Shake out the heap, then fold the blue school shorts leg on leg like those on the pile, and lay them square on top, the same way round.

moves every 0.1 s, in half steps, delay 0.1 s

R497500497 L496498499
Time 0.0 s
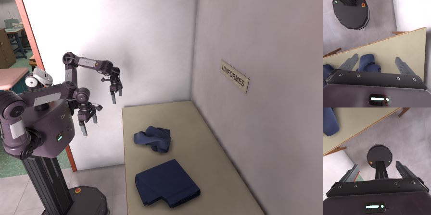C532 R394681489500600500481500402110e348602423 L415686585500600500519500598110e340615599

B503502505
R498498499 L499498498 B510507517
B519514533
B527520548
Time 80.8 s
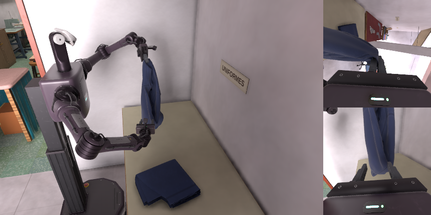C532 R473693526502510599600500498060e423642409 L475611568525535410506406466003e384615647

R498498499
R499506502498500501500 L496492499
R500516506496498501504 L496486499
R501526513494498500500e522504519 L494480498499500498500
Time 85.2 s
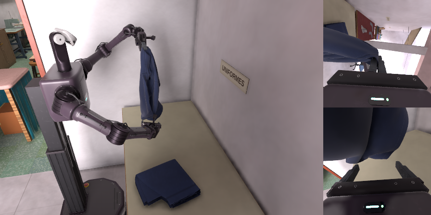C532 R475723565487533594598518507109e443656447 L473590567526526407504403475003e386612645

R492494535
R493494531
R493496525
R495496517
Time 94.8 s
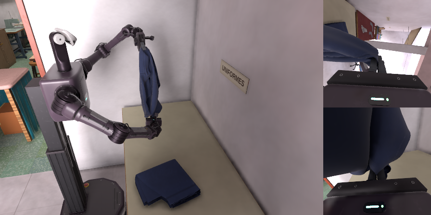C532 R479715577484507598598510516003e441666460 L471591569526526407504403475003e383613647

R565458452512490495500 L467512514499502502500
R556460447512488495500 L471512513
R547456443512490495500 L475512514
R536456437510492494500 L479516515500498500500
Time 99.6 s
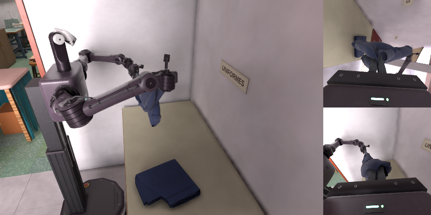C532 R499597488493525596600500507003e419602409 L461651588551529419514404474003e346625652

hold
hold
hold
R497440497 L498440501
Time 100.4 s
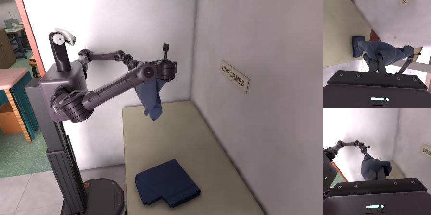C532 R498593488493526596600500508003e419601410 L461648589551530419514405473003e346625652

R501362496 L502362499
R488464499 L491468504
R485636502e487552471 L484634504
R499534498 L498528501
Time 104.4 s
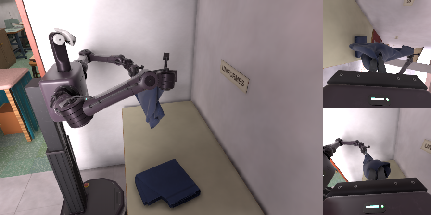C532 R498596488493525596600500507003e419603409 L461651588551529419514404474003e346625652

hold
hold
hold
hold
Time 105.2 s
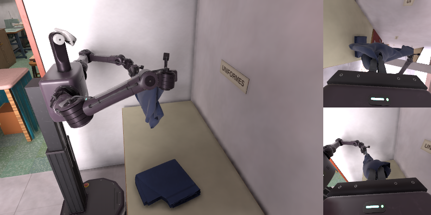C532 R498596488493525596600500507003e419603409 L461651588551529419514404474003e346625652

hold
hold
hold
hold
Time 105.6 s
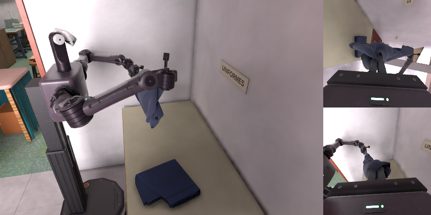C532 R498596488493525596600500507003e419603409 L461651588551529419514404474003e346625652

hold
hold
hold
hold
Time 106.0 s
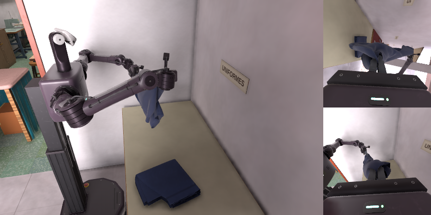C532 R498596488493525596600500507003e419603409 L461651588551529419514404474003e346625652

hold
hold
hold
hold
R494494513 L498510499
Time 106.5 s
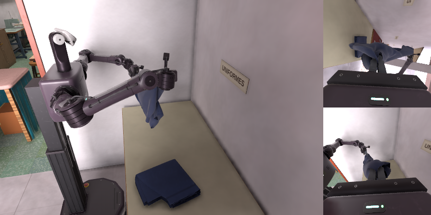C532 R498596488493525596600500507003e419603409 L461651588551529419514404474003e346625652

R491490531500502500500 L501522498499500498500
R486488548 L501534496495500496500
R483486560498504499500 L504544495495500496500
R481482567498504499500 L506550493495500496500
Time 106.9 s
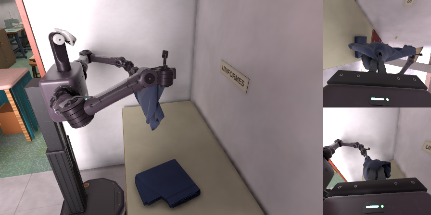C532 R497595494494526596600500507003e420603409 L462656588551527419512404475003e347626652

R480480571498504499500 L507552491493500496500
R481482574500504500500 L505554491493500496500
R481482576500504500500 L505554491493500496500
R479482573500504500500e517486521 L505554489493500496500
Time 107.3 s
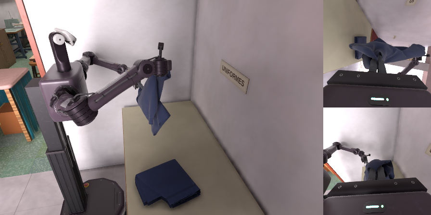C532 R494591510497527596600500504003e423602412 L464668586552522417510402480003e351629652

R479480573498504499500 L507554490493500496500
R479480573498504499500 L507554491493500496500
R479480573500506500500 L505554491493500496500
R481482569 L505552491495500496500
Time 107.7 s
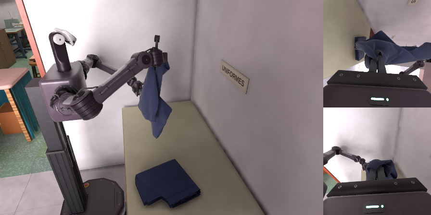C532 R490588527499529596600500501003e427598417 L466680584552516416507401486003e357635652

R483484562500504500500 L505544491494500498500
R485486546 L503536490496500499500
R487488532500502500500 L502526492497500497500
R492492514 L499514496
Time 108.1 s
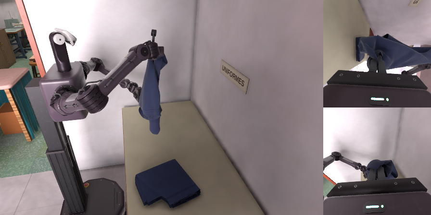C532 R487585541502530595600500498003e431596423 L468691583552511415505401490003e362641651

hold
R497496495
hold
hold
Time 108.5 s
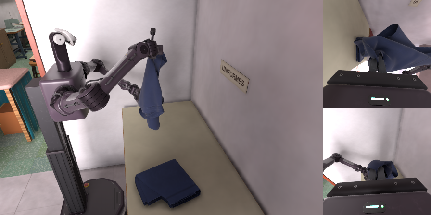C532 R486584544502530595600500497003e431595425 L468693582552510415504401491003e363643650

L498498499500500500540
L498500499500500500540
L499500498500500500540
L497498497500500500540
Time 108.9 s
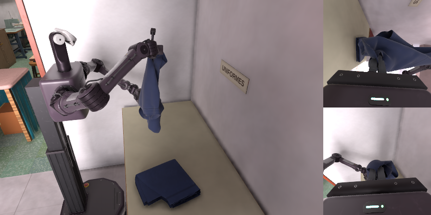C532 R487584544502530595600500497003e432595425 L468693582552510415504401491003e363643650

L496498499502500501540
L498498499502500501540
L499498498500500500540
L499498498500500500540
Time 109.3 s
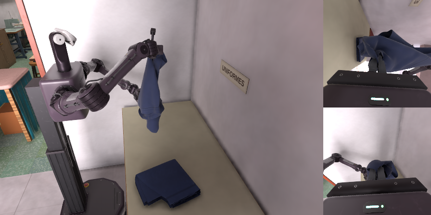C532 R487584544502530595600500497003e431595425 L468693582552511415505401490015e363643650

L499498498500500500528
hold
hold
hold
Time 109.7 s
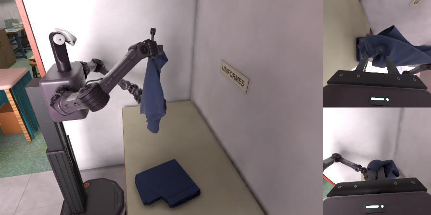C532 R487584544502530595600500497003e431595425 L468693582552511415505401491050e363643650

L496498499
hold
hold
hold
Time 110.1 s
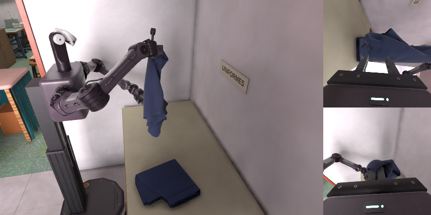C532 R487584543502530595600500497003e431595425 L468693582552511415505401491050e363643650

hold
L499498498
L501498498
hold
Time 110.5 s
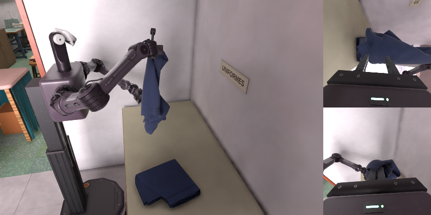C532 R487584543502530595600500497003e431595425 L468693582552511415505401491050e363643650

hold
hold
hold
R497450497e497474518 L494498500489498518500
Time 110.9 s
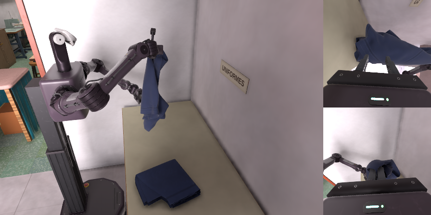C532 R487584544502530595600500497003e431595425 L468693582552511415505401491050e363643650

R497426497 L491498504478496535503
R494536498 L488498505474496542500
R496644499 L490496506473494544504
R504532495e504512495 L493498502473494544500
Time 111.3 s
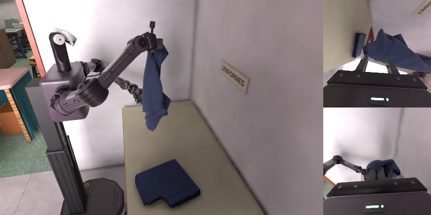C532 R486581544502530595600500498003e431593425 L467693583552510415526404504050e362643650

R502378492 L494498500474496542505
R490466499 L488498507474496540500
R487618503 L485498510474494542500
R499530498e504512495 L491498504474494542500
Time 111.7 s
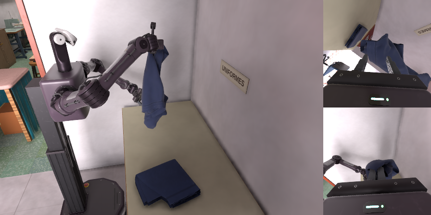C532 R487581543502530595600500498003e431593425 L465693584552510415556421524055e360642651

R504374493e495442538 L496498501474496542503
R495412496 L491498504474496542500
R489538501 L486498506474494542500
R497560497 L490496506474494542500
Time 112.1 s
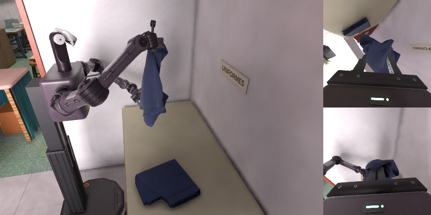C532 R487576543502530595600500498003e431591427 L464693586551510415577450540058e358642651

R502522492 L493498502474496542500e502496501
L493498502474496542500
L491498504475496539503
L491500504485496525500
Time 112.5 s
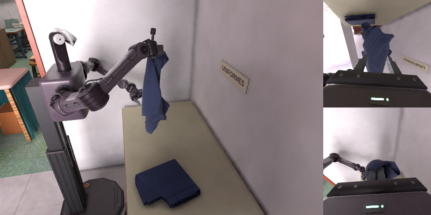C532 R487584543502530595600500497003e431594425 L462692587552510415585487550058e357641651

L496498501
hold
L499498498500500500503
hold
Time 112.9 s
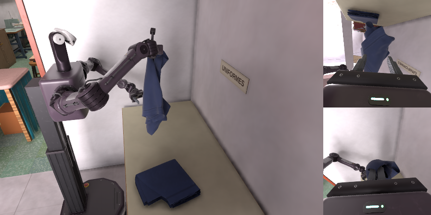C532 R486584544502530595600500497003e431594425 L461693588552510415585500552061e356641651

hold
hold
hold
hold
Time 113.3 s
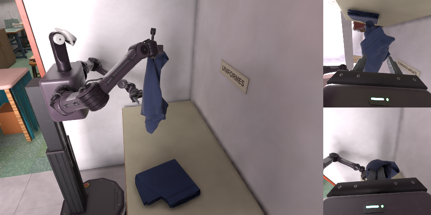C532 R487584543502530595600500497003e431594425 L462693588552510415585500552061e356641651

R497498497
hold
hold
hold
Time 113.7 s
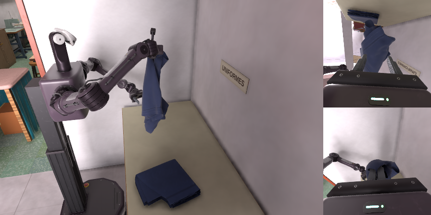C532 R487584544502530595600500497003e431594425 L461693588552510415585500552061e356641651

hold
hold
hold
hold
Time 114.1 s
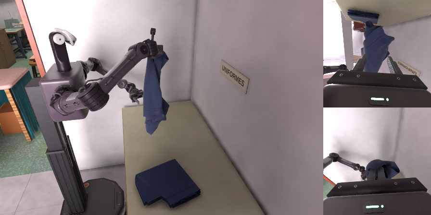C532 R487584544502530595600500497003e431594425 L461693588552510415585500552061e356641651

hold
hold
hold
hold
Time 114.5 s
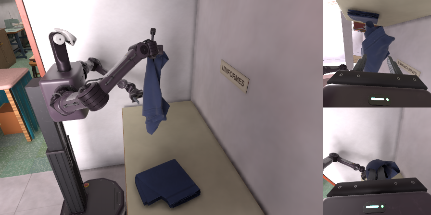C532 R487584544502530595600500497003e431594425 L461693588552510415585500552061e356641651

hold
hold
hold
hold
